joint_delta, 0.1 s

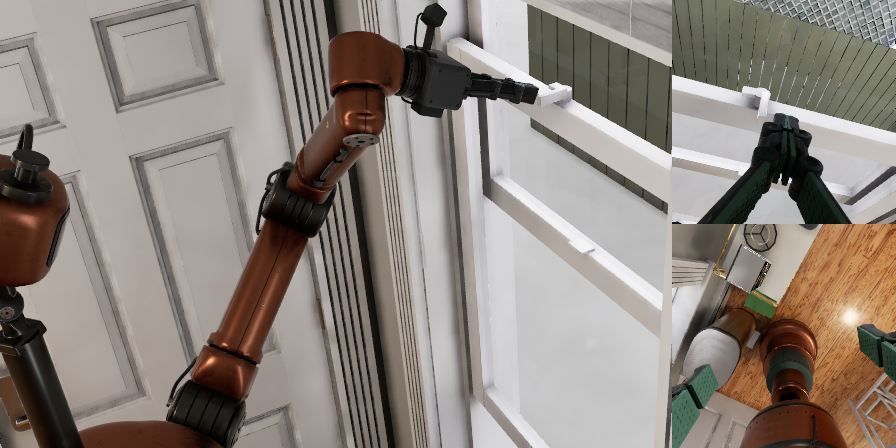R joints 129 50 -107 65 -48 98 -145, 558 -115 1459, 0 0 -100, 0 -100 0, 138. L joints 157 85 -102 86 67 -103 52, 468 571 1843, 64 65 -40, 71 -71 0, 0. Torso joints 555. Camera 766 -619 2385, -40 76 -51, 91 39 -13

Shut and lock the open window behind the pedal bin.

L492496498486498512495501
